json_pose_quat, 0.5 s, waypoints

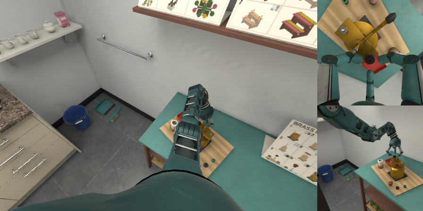R 602 -49 194, 0 0 -100, 16 99 0, 38, tips 0 -28 136, 24 14 136, -24 14 136. Base. Camera 101 27 918, 58 22 -78, 35 -93 0
{"arm": {"position": [0.602, -0.049, 0.194], "rotation": [0.001, -0.082, -0.997, 0.000], "gripper": 0.038, "thumb": [0.000, -0.028, 0.136], "index": [0.024, 0.014, 0.136], "middle": [-0.024, 0.014, 0.136]}, "base": [0.000, 0.000, 0.000]}

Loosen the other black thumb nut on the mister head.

{"arm": {"position": [0.603, -0.049, 0.170], "gripper": 0.023, "thumb": [0.000, -0.022, 0.136], "index": [0.016, 0.009, 0.136], "middle": [-0.015, 0.009, 0.136]}}
